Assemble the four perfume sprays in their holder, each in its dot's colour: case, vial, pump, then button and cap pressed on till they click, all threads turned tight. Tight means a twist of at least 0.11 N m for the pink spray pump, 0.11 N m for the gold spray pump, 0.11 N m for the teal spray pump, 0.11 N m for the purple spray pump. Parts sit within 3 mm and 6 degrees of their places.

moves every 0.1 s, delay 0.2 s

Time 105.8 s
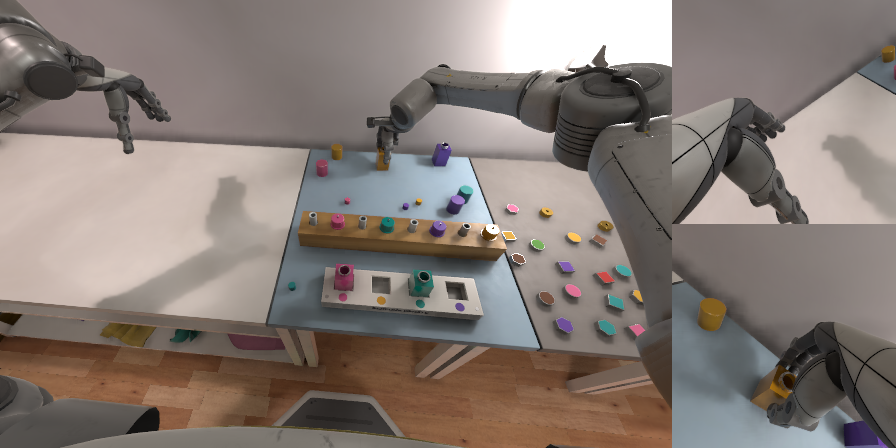C550 R539620424500600500496500600041t514521634i526578635m506578635r489543571e590541332 L404574378500600500494500400103t509510633i525388635m506387635r489387631e359558282

Rt501504500i500495500m500495500
R501498498t500499500i500495500m500499500
R501493494t500504499i499499499m500498499
R500486487t501513498i499496499m500495498r500500498
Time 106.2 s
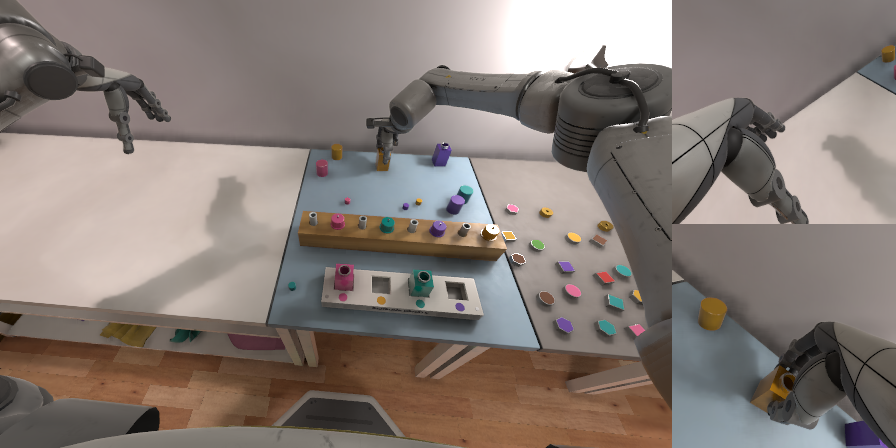C550 R539620424500600500496500600033t514524634i526573636m507573636r489543571e590541332 L404574378500600500494500400103t509510633i525388635m506387635r489387631e359558282

R498481475500501500500t502522495i499493498m500491497r500500497e510475495
R496481462t502522495i499491498m500490497r500500497
R494482452500501500500t502521495i499488497m500488496r500500497
R494483446499501500500t501521495r500500497
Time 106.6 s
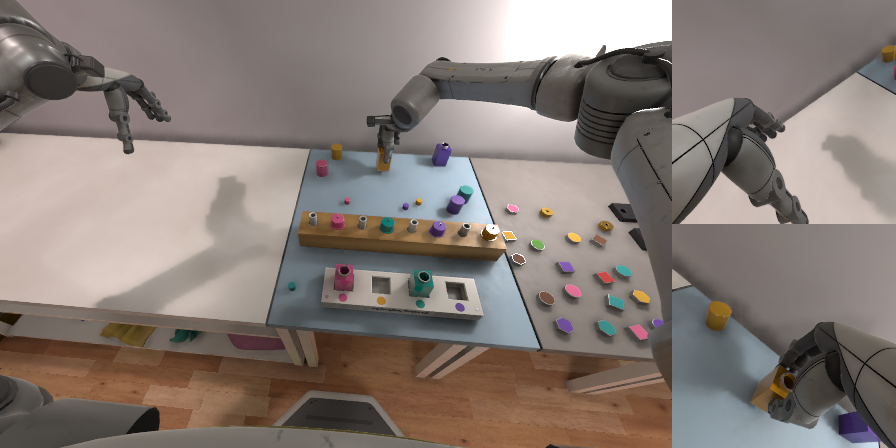C550 R538615417500600501497499600031t515526634i526573635m507573635r489543569e593536330 L404574378500600500494500400103t509510633i525388635m506387635r489387631e359558282

R494483444499502500500t501521494r500500497
R494483444t502521494i498490497r500501497
R494483444499502499500t502522494r500501497
R494483443t502521494r500501497
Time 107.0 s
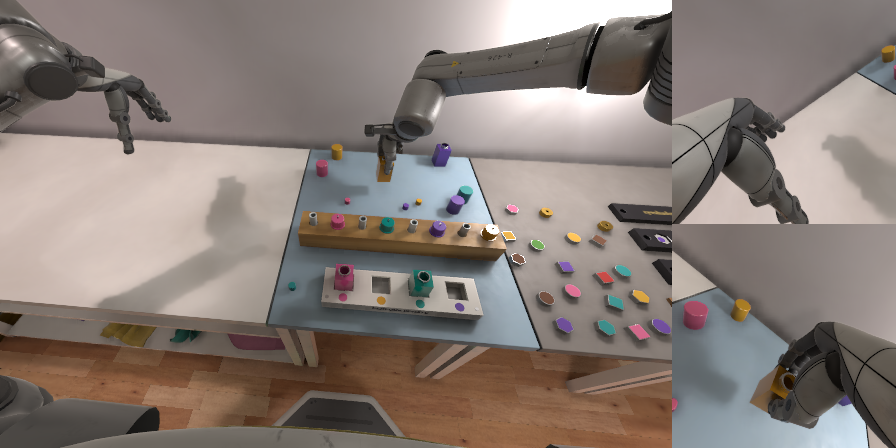C550 R536609396499600502499498600030t514526634i526572635m507572635r489543565e601522325 L404574378500600500494500400103t509510633i525388635m506387635r489387631e359558282

R493483443498501500500t502521494r500501497
R494483443498501500500t502521494e505479489
R494483444499502500500t502521495r500501499e501479490
R494484444t502521495r500502499e499481491
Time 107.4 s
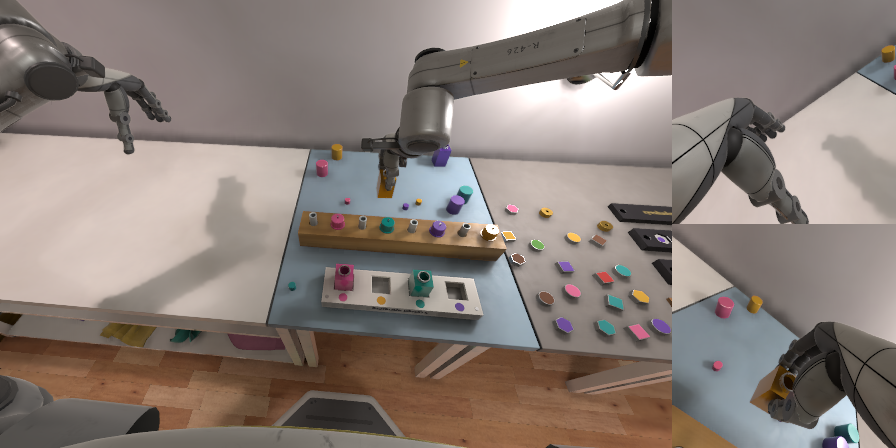C550 R534602374500600501501499600030t514526634i525572635m507572635r489545561e606512320 L404574378500600500494500400103t509510633i525388635m506387635r489387631e359558283

R493484444499502500500t502521495
R494484444t502522494m499489496
R494486443498502499500t502522494
R493491443t502522494
